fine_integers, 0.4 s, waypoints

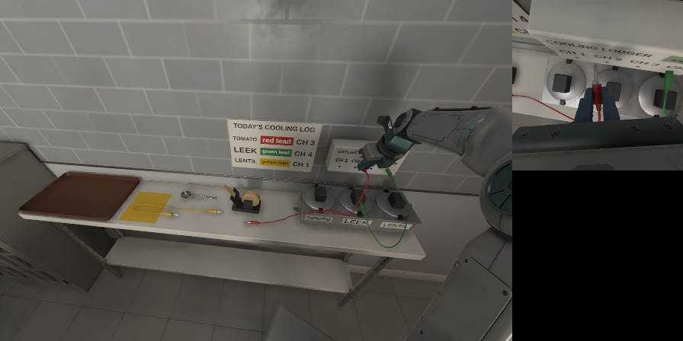R 630 136 1107, 32 26 -91, 62 -79 0, 12. Camera -5 194 1538, 65 39 -66, 51 -86 0
63046,13560,110702,-27819,-9565,-5935,1223

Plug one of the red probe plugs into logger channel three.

65237,7501,105828,-29168,-6347,-6223,21
